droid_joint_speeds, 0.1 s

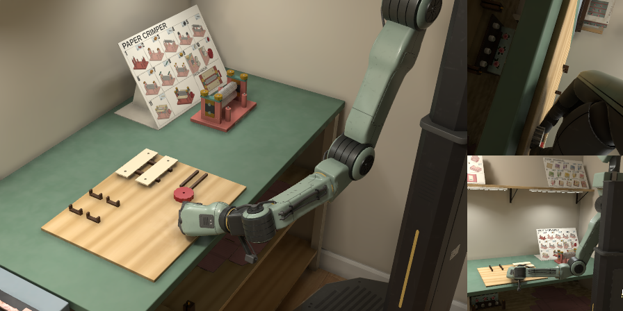R joints -88 18 73 -69 -85 14, 327 486 25, 72 -53 -44, 59 81 0, 11, tips 19 34 148, 21 76 150, 8 52 84, -14 49 74. Torso joints 637. Base. Camera -651 1392 1099, 57 -61 -55, -72 -69 3

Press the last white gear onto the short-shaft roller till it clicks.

[0.02, -0.09, 0.45, 0.03, -0.11, -0.35, 1.00, 0.000, 0.000, 0.000, 0.000, 0.000, 0.000, 0.000, 0.001, -0.022, 0.000, 0.010, -0.012, 0.000, 0.000, 0.000, 0.00]
